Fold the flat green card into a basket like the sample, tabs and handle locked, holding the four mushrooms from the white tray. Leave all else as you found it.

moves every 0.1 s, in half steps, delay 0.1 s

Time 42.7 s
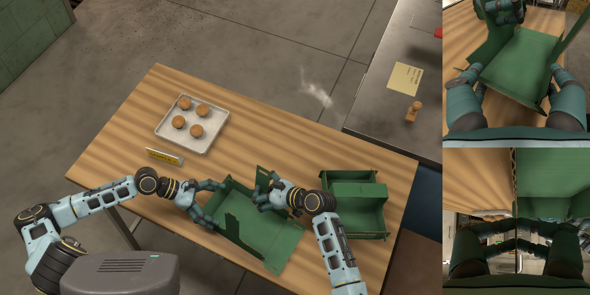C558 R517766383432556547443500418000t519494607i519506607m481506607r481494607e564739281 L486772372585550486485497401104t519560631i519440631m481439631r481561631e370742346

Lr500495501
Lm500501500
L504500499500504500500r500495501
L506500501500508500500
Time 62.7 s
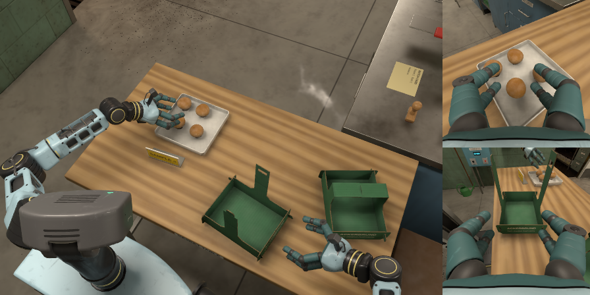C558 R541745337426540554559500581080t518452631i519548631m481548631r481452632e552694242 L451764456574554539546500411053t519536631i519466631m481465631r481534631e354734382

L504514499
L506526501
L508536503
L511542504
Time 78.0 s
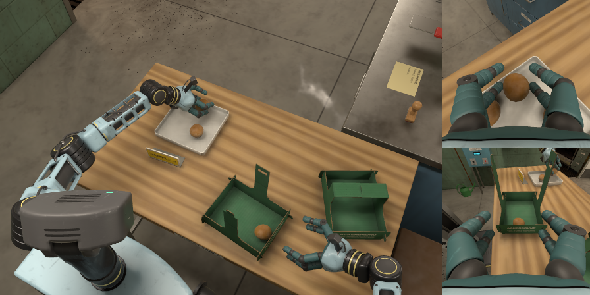C558 R541745337426540554559500581080t518452631i519548631m481548631r481452632e552694242 L475768470565567535542506410038t519528631i519473631m481470631r481530632e387732394

hold
Lm500505499r500495499
hold
Lm500505499r500494499
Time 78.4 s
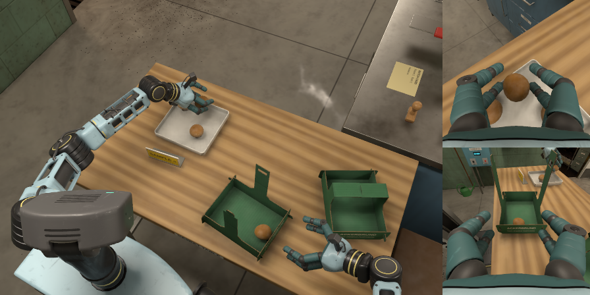C558 R541745337426540554559500581080t518452631i519548631m481548631r481452632e552694242 L475765470565567535542506410039t519528631i519473631m481470631r481530632e387731394

Lm500506499r500494499
L501492492500502500500
L503482479500504500500r500493499
L512466458502512498500m500507499
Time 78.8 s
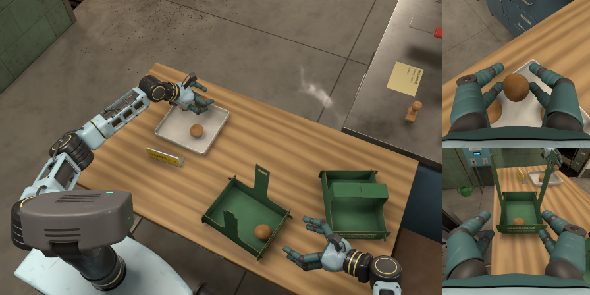C558 R541745337426540554559500581080t518452631i519548631m481548631r481452632e552694242 L476765469566567535542506409039t519528631i519473631m481470631r481530632e387731394

L520450430501520496500r500493498
L530444401499528496500r500493498
L535446380499534496500m500508499r500492498
L541460363499540494500e473504494
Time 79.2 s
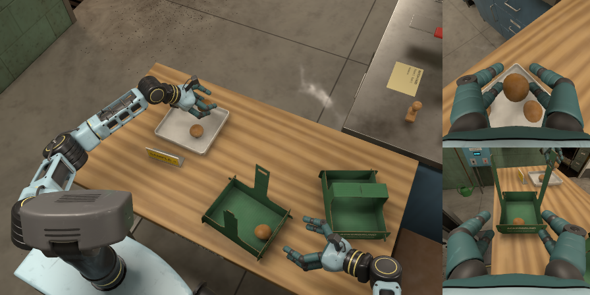C558 R541745337426540554559500581080t518452631i519548631m481548631r481452632e552694242 L480757457570566528531506405039t519528631i519473631m481470631r481529631e382731394

L543476354499542494500m500509499
L543488348499544494500
L542496346499544494500
L540498345499546492500m500509498r500492499
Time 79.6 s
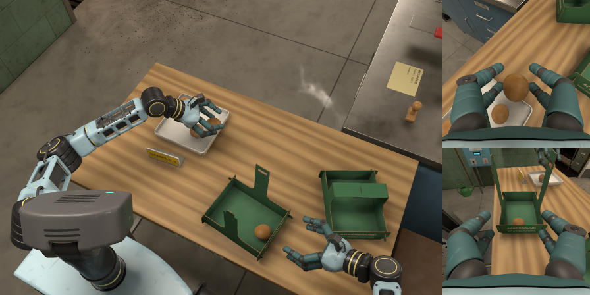C558 R541745337426540554559500581080t518452631i519548631m481548631r481452632e552694242 L487753433576564511509506401039t519528631i519473631m481471632r481529631e378732393

L540500343499546492500m500510498
L540502343499546492500
L538506343499546494500r500491499
L534510347499544494500m500510498r500491498
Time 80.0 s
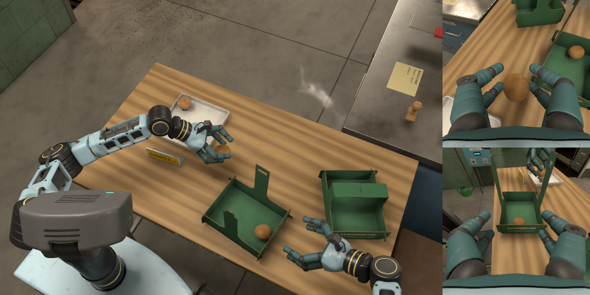C558 R541745337426540554559500581080t518452631i519548631m481548631r481452632e552694242 L494753407579560491484506401039t519528631i519473631m481471631r481529631e378736390

L532514356499542494500e527520492
L526514375499536494500r500490498
L518512404499528494500m500511497
L511508438499518496500
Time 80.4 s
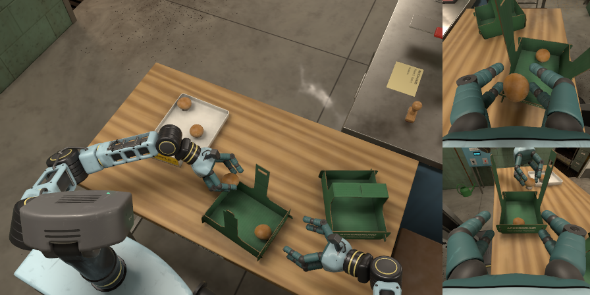C558 R541745337426540554559500581080t518452631i519548631m481548631r481452632e552694242 L499755384577558474463507407039t519528631i519473631m481471631r481529631e382740389

hold
Lr500490498
hold
hold
L520504483500498502500m500511498r500489498
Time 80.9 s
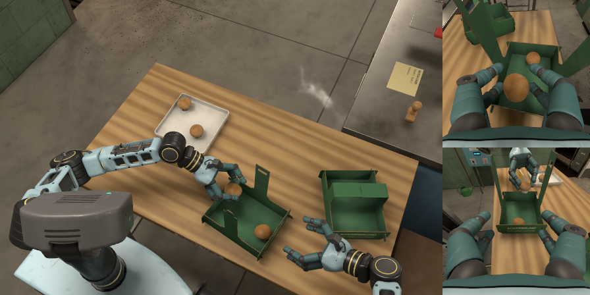C558 R541745337426540554559500581080t518452631i519548631m481548631r481452632e552694242 L500756378576557469458507410039t519528631i519473631m481471631r481529631e384741388

L542510468502496502500
L566518452504496501500
L575530445504494501500m500512497
L565550450
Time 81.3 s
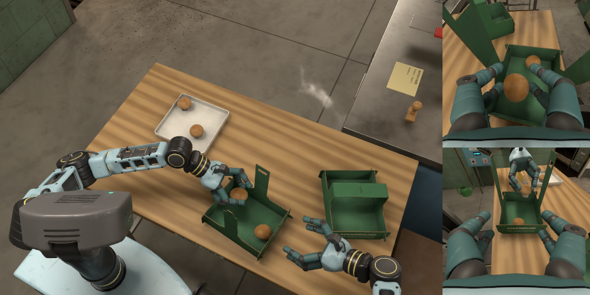C558 R541745337426540554559500581080t518452631i519548631m481548631r481452632e552694242 L506758374576558471459508409039t519528631i519473631m481471631r481529631e389742387

L547566461
L525574478
L508574489r500488498
L499560496
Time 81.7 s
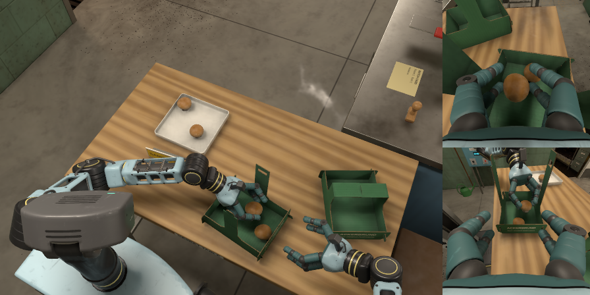C558 R541745337426540554559500581080t518452631i519548631m481548631r481452632e552694242 L516768367576559472460508409039t519528631i519473631m481471631r481529631e398747383

L498542498t500506500i500494500m500507498r500494498
L498522500t500509500i500491500m500502499r500499499
Lt500508500m500501499r500500499
Lm500500499r500501499
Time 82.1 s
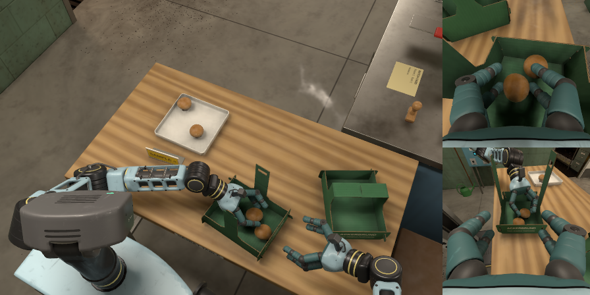C558 R541745337426540554559500581080t518452631i519548631m481548631r481452632e552694242 L516776366576559473461509409047t519532631i519469631m481471631r481529631e397749381

L496500499m500499500r500502500
Lm500498500r500502500
Lm500497500r500503500
Lm500496500r500504500
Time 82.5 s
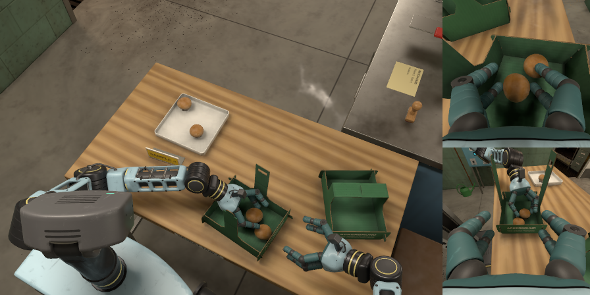C558 R541745337426540554559500581080t518452631i519548631m481548631r481452632e552694242 L516776366576559473461509409056t519536631i519464631m481469630r481532631e397749381

Lm500495501
Lr500503501
hold
hold
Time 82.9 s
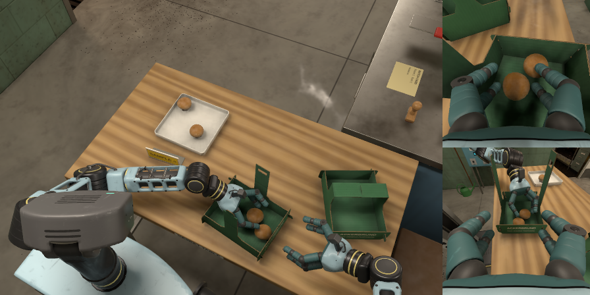C558 R541745337426540554559500581080t518452631i519548631m481548631r481452632e552694242 L516777366576559473461509409056t519537631i519464631m481465631r481536631e397749381

L498490500m500499500r500501500
L498476500
L496456501
L492438503e501476522
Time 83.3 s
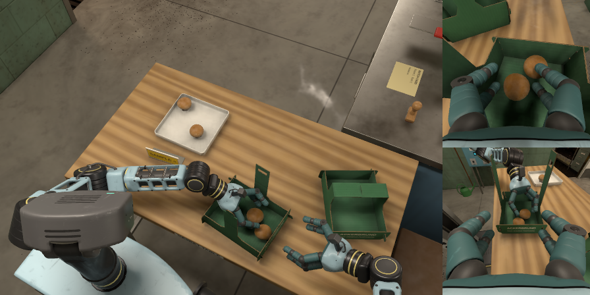C558 R541745337426540554559500581080t518452631i519548631m481548631r481452632e552694242 L516775367576559473461509409056t519537631i519464631m481464631r481537631e397749381

L479426511
L463422524
L436430544
L413444565500500500500t500504500i500496500m500496500r500503500
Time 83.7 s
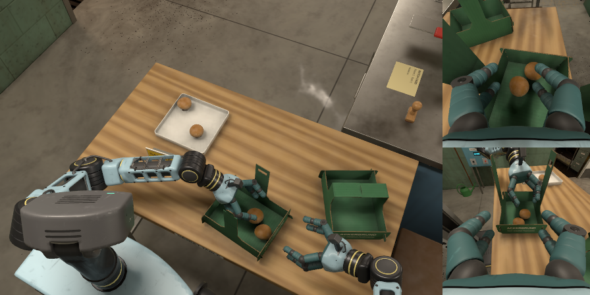C558 R541745337426540554559500581080t518452631i519548631m481548631r481452632e552694242 L512763369576559473461509408056t519537631i519464631m481464631r481537631e396745385

L402458591500496500500
L403468611500492500500t500503500r500503500
L412474630502486500500
L418478641502482500500
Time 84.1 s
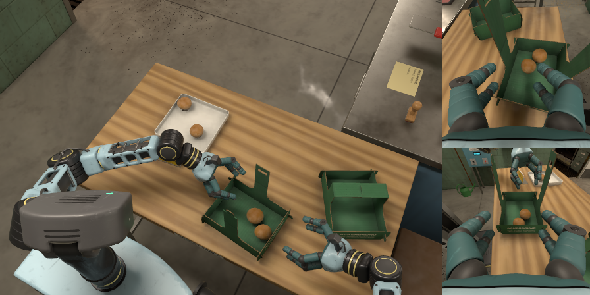C558 R541745337426540554559500581080t518452631i519548631m481548631r481452632e552694242 L497756385577559475464509407063t519540631i519461631m481460631r481539631e382740389

L412484644502476500500
L401488638502472498500
L388492630504470497500
L379496625504466497500e415466482
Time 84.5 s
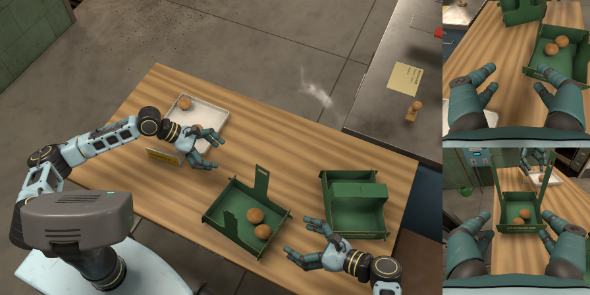C558 R541745337426540554559500581080t518452631i519548631m481548631r481452632e552694242 L483753409580559486477510403063t519540631i519460631m481460631r481540631e370736389

L381498625504464497500
L387498628504460497500
L403500636504458497500
L418502645504456499500
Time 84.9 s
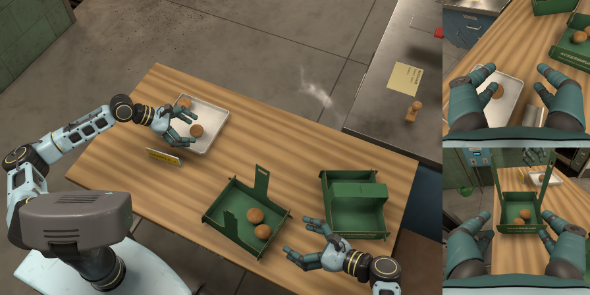C558 R541745337426540554559500581080t518452631i519548631m481548631r481452632e552694242 L464753431582557505497512401063t519540631i519460631m481460631r481540631e357731386

L439510652504450497500
L460522655504446497500
L481540648504444497500
L497554634506446499500
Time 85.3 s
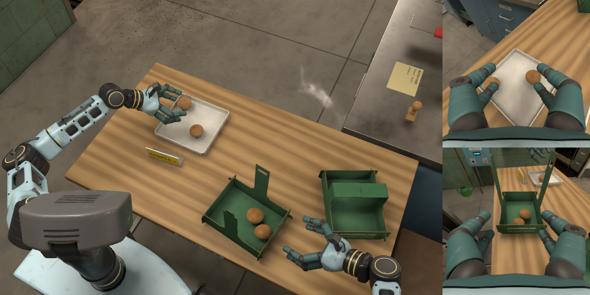C558 R541745337426540554559500581080t518452631i519548631m481548631r481452632e552694242 L454755457578556528525513404064t519540631i519460631m481460631r481540631e357730386

L507556604506456499500
L510546571504468499500
L507528537504480499500
L506514515502490500500
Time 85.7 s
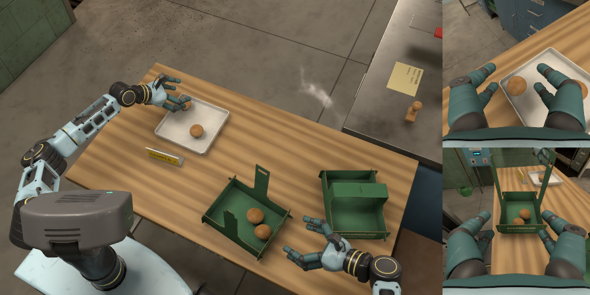C558 R541745337426540554559500581080t518452631i519548631m481548631r481452632e552694242 L455763475570555546547514413064t519540631i519460631m481460631r481540631e367733389

hold
hold
L500500498
hold
hold
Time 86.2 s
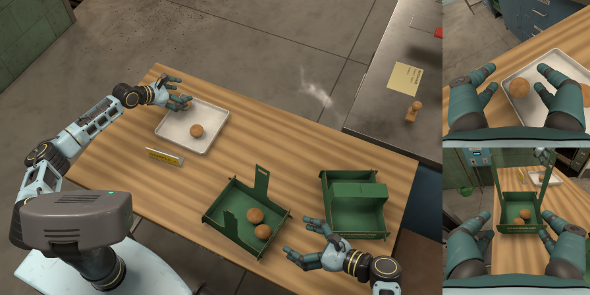C558 R541745337426540554559500581080t518452631i519548631m481548631r481452632e552694242 L456765476569554548549515414064t519540631i519460631m481460631r481540631e369734390

L500508500
L505520503
L509532505
L513540506
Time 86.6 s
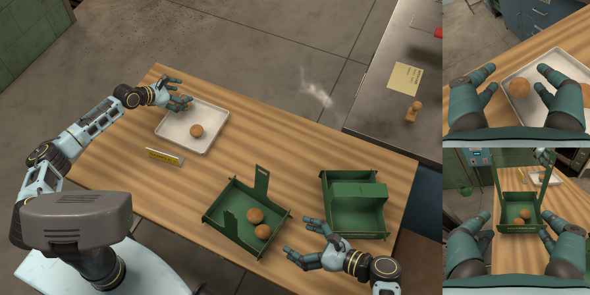C558 R541745337426540554559500581080t518452631i519548631m481548631r481452632e552694242 L456767476569554548549515414064t519540631i519460631m481460631r481540631e370734390

L511542504
L507540503
L502532502
L500524500
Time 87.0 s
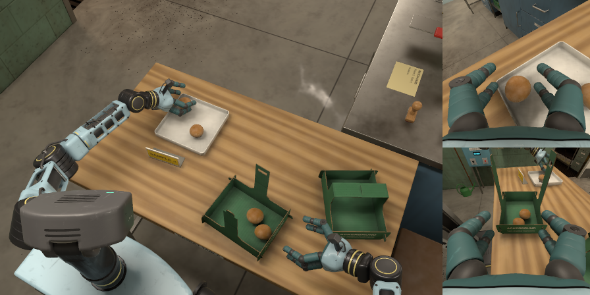C558 R541745337426540554559500581080t518452631i519548631m481548631r481452632e552694242 L458774478569554548549515414064t519540631i519460631m481460631r481540631e374737389

hold
hold
hold
Lt500494500i500506500m500506500r500494500
Lt500498500i500504500m500504500r500496500
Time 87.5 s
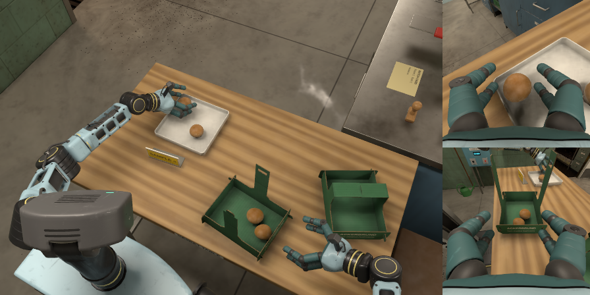C558 R541745337426540554559500581080t518452631i519548631m481548631r481452632e552694242 L458776478569554548549515414063t519540631i519460631m481460631r481540631e376738389

Lt500488499i500518498m500518498r500482498
Lt500495500i500505500m500505500r500495500
Lt500495500i500505500m500505500r500495500
Lt500496499i500506499m500508499r500492499
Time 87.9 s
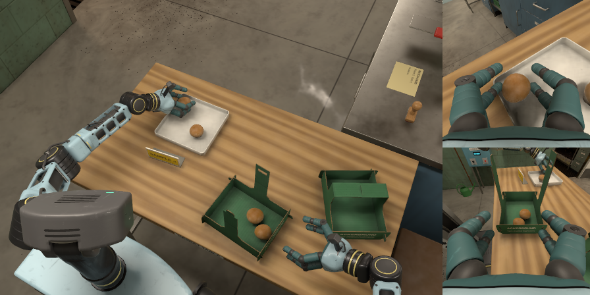C558 R541745337426540554559500581080t518452631i519548631m481548631r481452632e552694242 L458776478569554548549515414044t519531631i519471631m481468631r481531631e376738389

Lt500487497i500520495m500522495r500478495
Lt500481494i500530489m500532489r500468489
Lt500502501i500495501m500502500r500499500
L500488498e499490506
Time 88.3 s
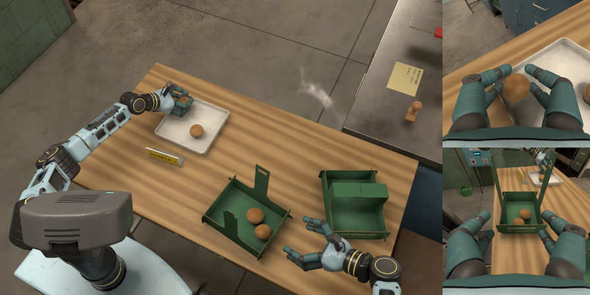C558 R541745337426540554559500581080t518452631i519548631m481548631r481452632e552694242 L458776478569554548549515414011t519517627i519490626m481471631r481528631e376738389

L500476498
L498458498
L498446498
L498446498m500503499r500498500
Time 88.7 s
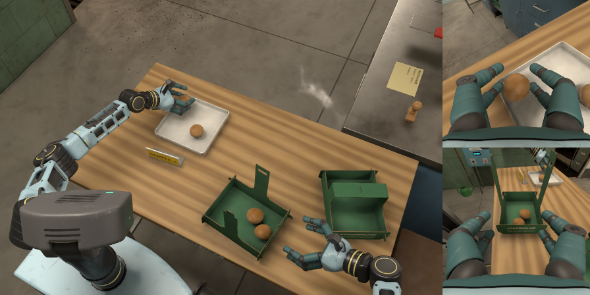C558 R541745337426540554559500581080t518452631i519548631m481548631r481452632e552694242 L458772478568554548549515414040t519529631i519472631m481470631r481530631e374736390

L498454498
L498472498r500497499
hold
Lm500504500r500496499
